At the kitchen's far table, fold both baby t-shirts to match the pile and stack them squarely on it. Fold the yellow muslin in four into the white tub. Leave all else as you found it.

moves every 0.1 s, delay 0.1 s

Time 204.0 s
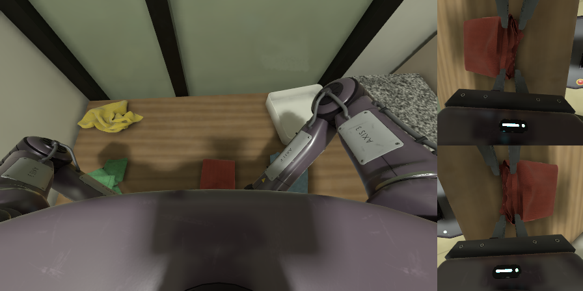C564 R508677276480588544505456590019e564576307 L484677277525587542495544410024e396592280 E500564

R501496495491500501500e518491500 L501495495490500500500
R500495497490500501500e519489500 L500495496489500500500e476501466
R500495498489500501500e522491498 L500495497489501501500e484505468
R500494500490500501500e527494494 L499494498490501501500
R501492501490500501500e528497490 L499493501490501501500
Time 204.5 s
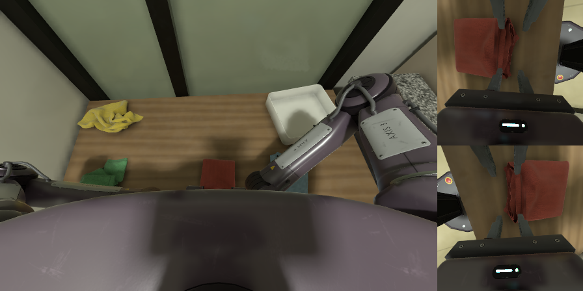C564 R508674275479594526505474597033e576572305 L484674276524594524495526404033e386593265 E500564

R501491502489500500500e528499490 L500492503489501501500
R501491504489500500500e524498491 L500491504489500501500
R500491506491500501500 L500491505491500501500
R500492505493500501500 L500492505493500501500e512507509
R500495502 L500495502496500501500
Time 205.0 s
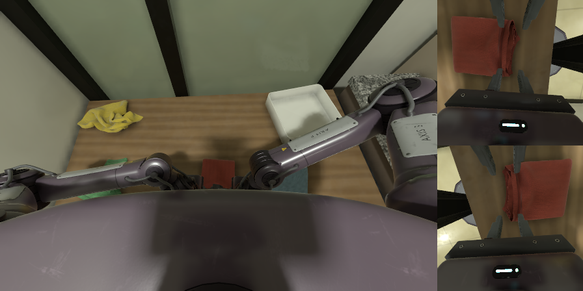C564 R508669277478597508505493600033e586569301 L483669278523597507495509401033e391598266 E500564

hold
L500500499
hold
R500501500500500500504 L500501500500500500504
R500504501501500500500 L501504501501500500500
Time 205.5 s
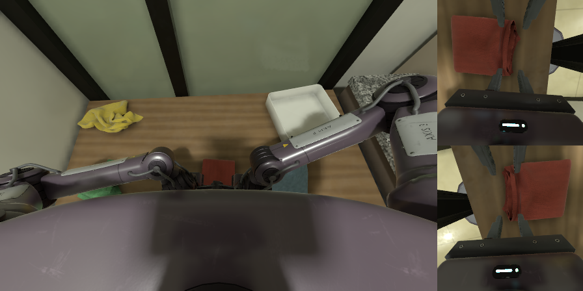C564 R508669278478597508505493600033e587569301 L483669279523597506495507400033e392599267 E500564

R499507501503500499500 L501506502502501500500
R499509501504500499500 L502508503503501500500
R499510501504500500500 L502510503503500500500
R500511501503500500500 L502511502503500499500
R500511501503500500500 L501511502503500499500
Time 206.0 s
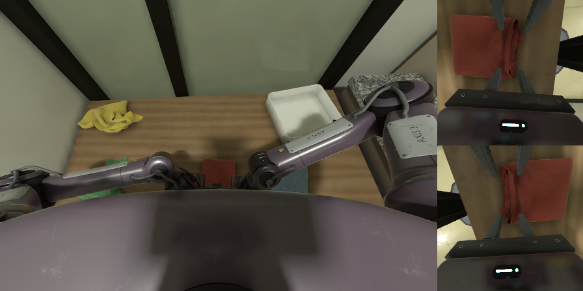C564 R507674279478597513505488599037e585572301 L484674280523597510494511401037e392599266 E500564

R500511501 L500511501502500500500
R500510500e503509495 L500510500
R500508500e506511492 L500509499
R500506499e505508494 L500507499
R501503499e502504496 L501503499
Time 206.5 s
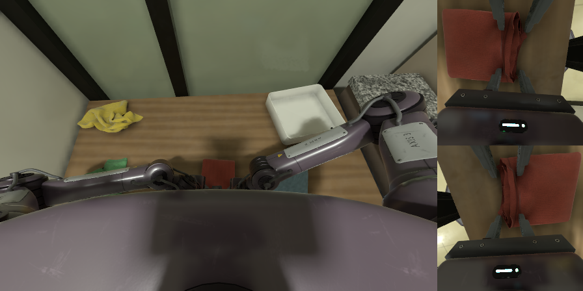C564 R507679279479597515505486599037e585577299 L484679281523597512494514401037e391599264 E500564

Re501500499
hold
hold
R500500499 L500500499
R499501499 L500501499
R499502499 L501502499
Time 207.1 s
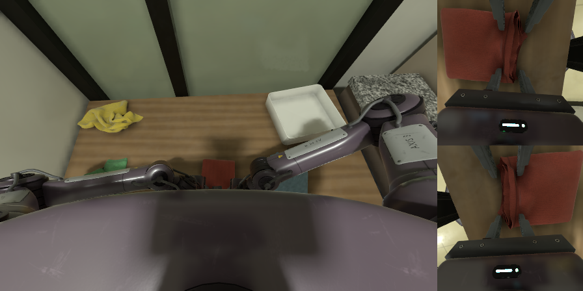C564 R507680279478597515505486599037e586578298 L484680281523597512494514401037e391599264 E500564

R500503500 L501503499
R500503500 L501503500
R499502499
R499503499 L500501499
R500503500 L500501499
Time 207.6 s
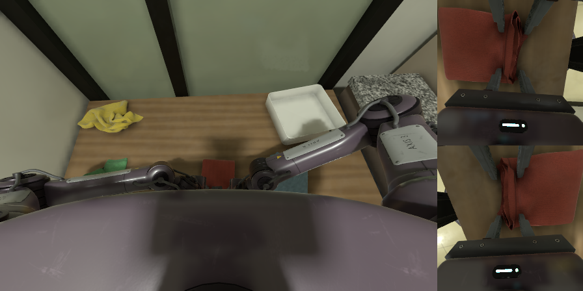C564 R507682280478596515505486599037e585579298 L484681281523597512494514401037e391599264 E500564

R500503500
L500502500
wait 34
R500503500500500500495 L500501500500500500495
hold
R500503501500500500489 L500501500500500500489
L500502501
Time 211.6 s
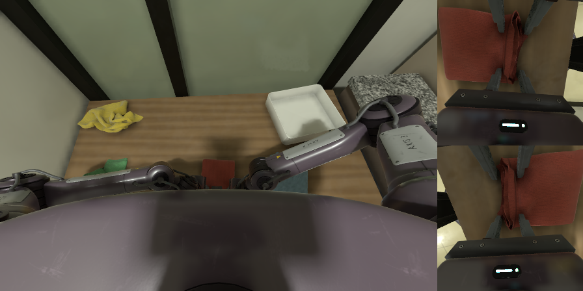C564 R507682280479597515505486599037e585579299 L484681281523596512494514401035e391599264 E500564

R501502500500500500492 L500502500499500500493
L500501500
R501503499499500500495 L500502499500500500494
L500502500
R501504499499500500493 L500502500499500501494
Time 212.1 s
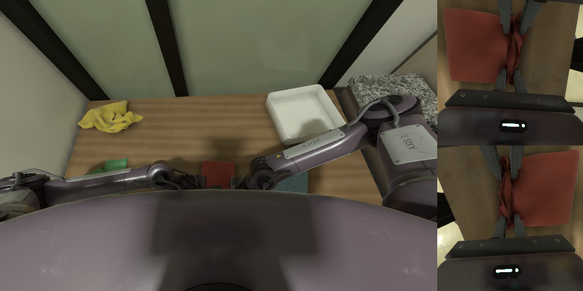C564 R507681281478596515506485599017e585578298 L485681282524596512494514401016e391599264 E500564

R501503500
R501503500499500500495 L499502501500500500495
hold
R501504500 L499503501
hold
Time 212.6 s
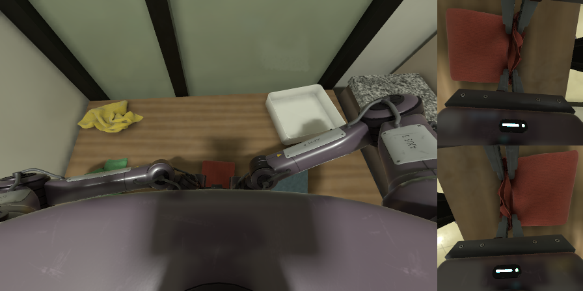C564 R507681282478596515506486599008e586578299 L485681283524596512494514401007e391600265 E500564

R501503501 L499502501
hold
R501503500
hold
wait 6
R501497502499500499500 L499497502499500501500
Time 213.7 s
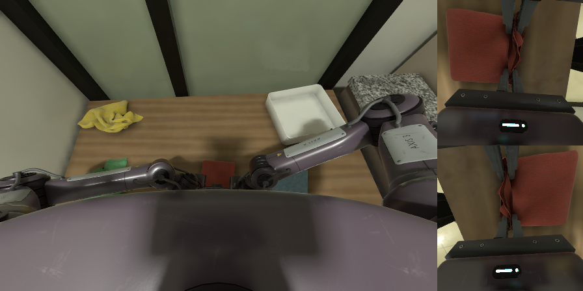C564 R507681282478596515506486599008e586578299 L485681283524596512494514401007e391600265 E500564

R501490503498500499500 L500490504497500501500
R501485505497500500500 L501484506496499500500
R501482506496500501500 L501481506496499500500
R501480506495500500500 L501480507496500501500
R500480507496500500500 L501480508496500501500
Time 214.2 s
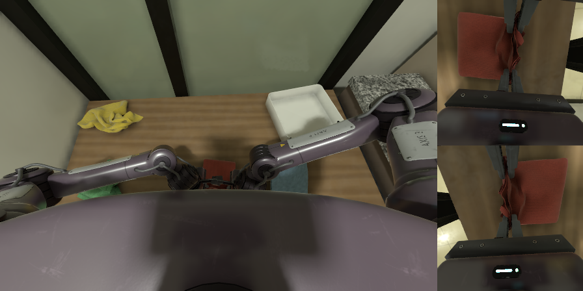C564 R507673284478597508505493600007e588573299 L485673286523597506494507400005e394600269 E500564

R500481509496500500500 L500482509496500501500
R501483510496500500500e502485504 L500484509496500501500e507492520
R501486510497500500500 L501485510497500500500e505487523
R500488508497500500500 L501488508497500500500e503486520
R500493504 L500493504e503492511
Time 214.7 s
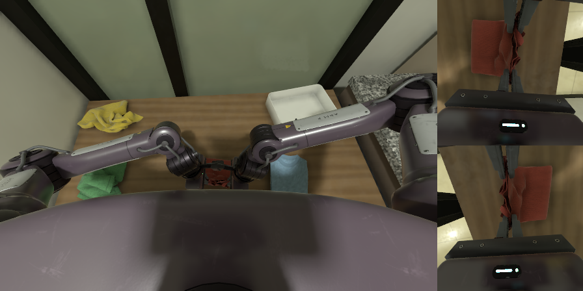C564 R507664290478598502506500600007e590566300 L485664291522597499494500400005e397595278 E500564

Le501497504
hold
hold
hold
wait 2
R500500499
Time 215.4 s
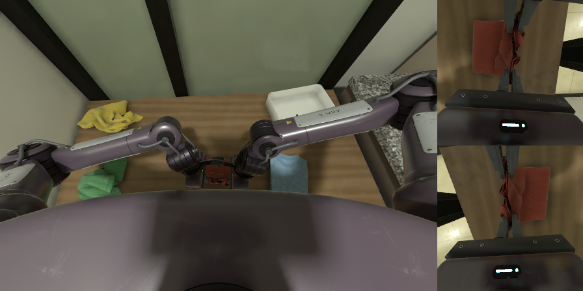C564 R507664290478598501506500600007e590565300 L485664292522597499495500400005e397594279 E500564

hold
R500500499
hold
R500500499
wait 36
R500493503 L501494503e502493508
R500487508 L501487508e502486515
R501483511 L501482511e502482518
R501481512 L501480511e502480519
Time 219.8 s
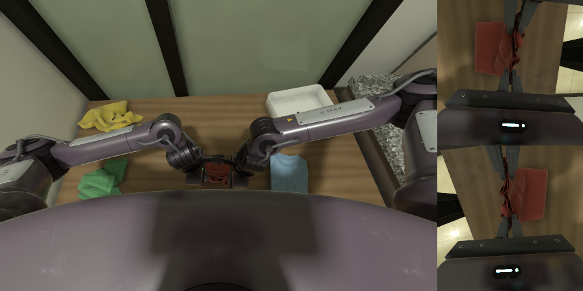C564 R507660293478598501505500600007e591562301 L485660294522598499494500400005e398589284 E500564

R501478511 L502478511e502478518
R501476510 L501477510e502477517
R501474510500501501500 L501475509e502476516
R500474508 L501474508e502475515
R500474507500500500500 L501473507e501474513
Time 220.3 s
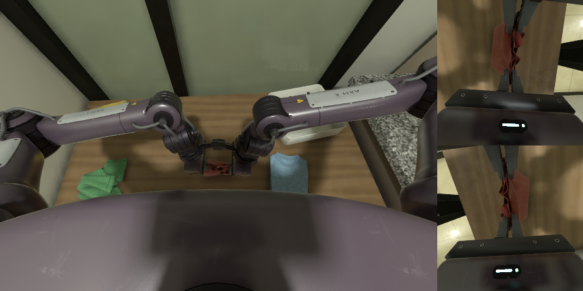C564 R508648299477597501506500600007e593554300 L486648300522597499495500400005e398576293 E500564

R500474506 L501474506e501474512
R500475505 L501475505e501475510
R500477504 L500477504e501475508
R500479502 L500479503e499475506
R500482501 L500482502e501478505
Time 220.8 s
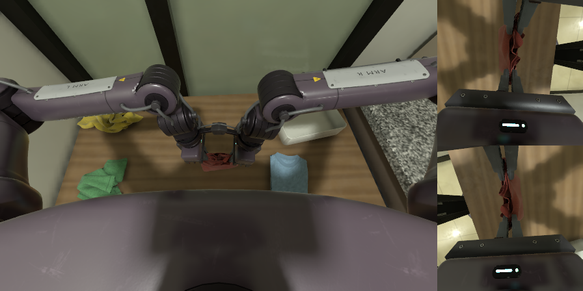C564 R508635302478597501506500600007e594548299 L486635303522598499494500400005e399565297 E500564

R501490501 L500490500e501487503
R500497500 L500497499
hold
hold
hold
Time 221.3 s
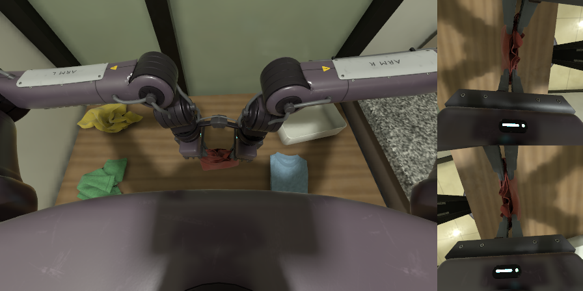C564 R508630303478597501506500600007e594545299 L486630304522597499494500400005e398558299 E500564

R500499498
hold
hold
L500499499
B500499500
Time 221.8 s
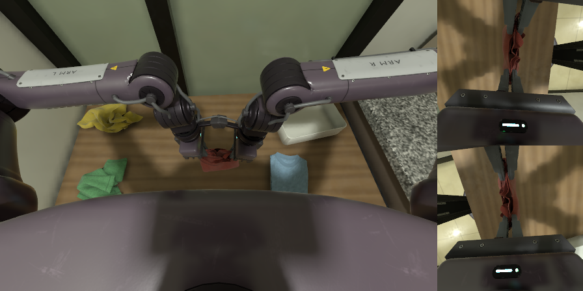C564 R508630303478597501506500600007e594545299 L486630304522597499494500400005e398559299 E500564

B499492498
B498481496
B497469494
B496459492
B496450490
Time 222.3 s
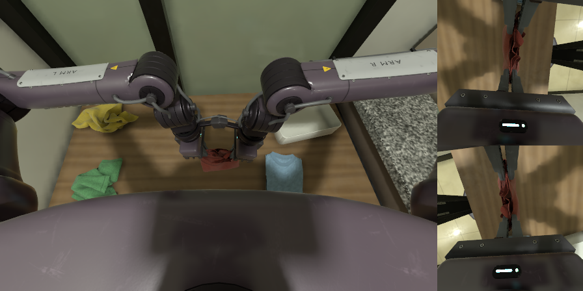C564 R509630303478598501506500600007e597545299 L487630304523597498494500400005e401559299 E500564

B495445489
B495443488
B494444488
B495446489
B495451490
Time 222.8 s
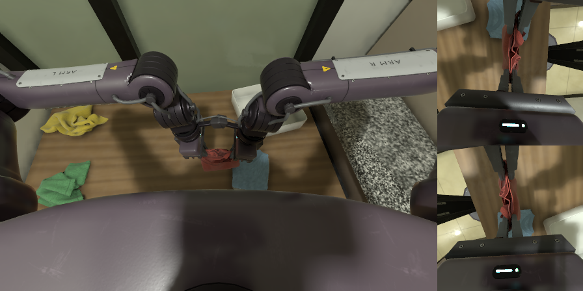C564 R508630303477597501506500600007e597545298 L486630304522598499495500400005e401559299 E500564

B496459492
B497468493
B498479495
B499491498
hold
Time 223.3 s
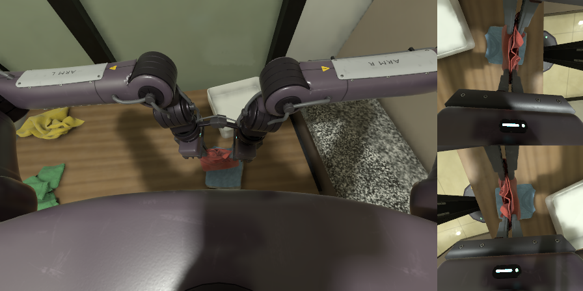C564 R507630303477597501506500600007e592545300 L485630304522598499494500400005e396559299 E500564

hold
hold
hold
hold
hold
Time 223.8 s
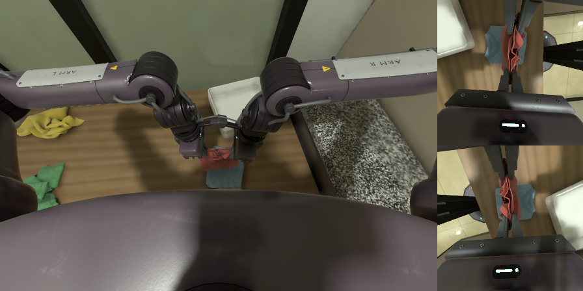C564 R508630303478597501506500600007e595545299 L486630304522597499495500400005e399559299 E500564

hold
hold
hold
hold
hold
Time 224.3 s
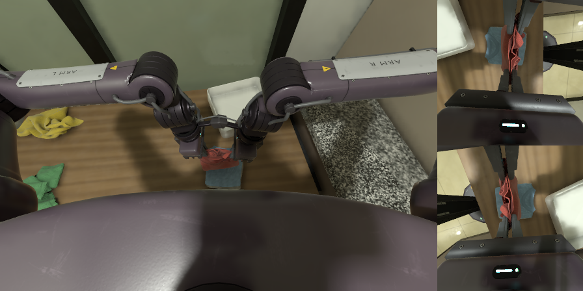C564 R508630303478597501506500600007e595545299 L486630304522597499494500400005e399559299 E500564

R503500494 L503499494
R506500489 L505500489e503496503
R507500487 L506500486e505488505
R507501486 L506500486e505488505
R507502486 L506501486e505489505
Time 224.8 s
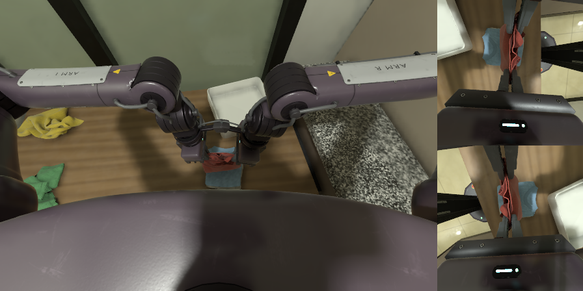C564 R510631299478597501506500600007e597546297 L488631300522598499495500400005e401555300 E500564

R505502486 L506502486e507494505
R504503487500499500500 L504503486e504501503
R503504487 L502505486e503503502
R502507487 L501507487499500500500
R501510486498500500500 L500509487
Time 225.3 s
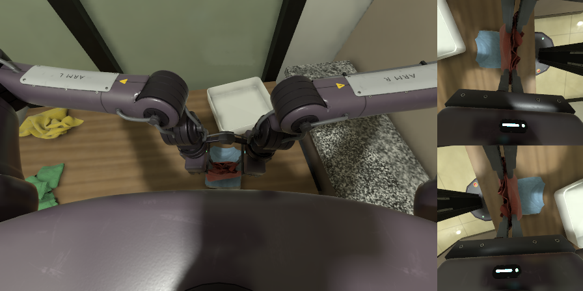C564 R513633292477597501505500600007e599548296 L490633293522598498494500400005e403554302 E500564

R499512489 L500512488498500500500
R499515491498500500500 L500515491497500500500
R500515495497500500500 L499515496497500500500
R500512500496500500500 L499513500497500500500
R500510504496500500500 L500511503496500500500
